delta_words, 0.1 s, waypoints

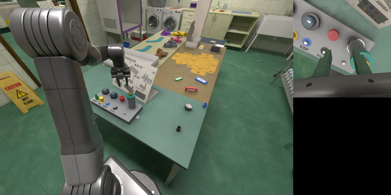R -154 485 605, -1 100 6, 100 1 5, 39. Base. Head -52 45. Camera 696, 0 71 71, 100 0 0

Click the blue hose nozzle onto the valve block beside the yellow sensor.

R right 104 up 2 near 2 tipaway 0 B500500500
